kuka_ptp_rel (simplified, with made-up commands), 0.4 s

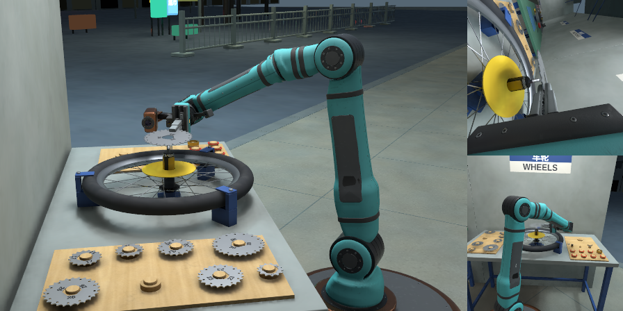R joints 46 4 113 76 105 -30, 575 -236 199, 45 89 -8, 4 8 100, 1. Camera 884 1357 601, -29 -92 -28, -95 30 0

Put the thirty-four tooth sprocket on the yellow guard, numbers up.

PTP_REL {A1 -0.38, A2 1.77, A3 1.66, A4 -1.63, A5 -0.38, A6 -3.63}
GRIP(0.0)
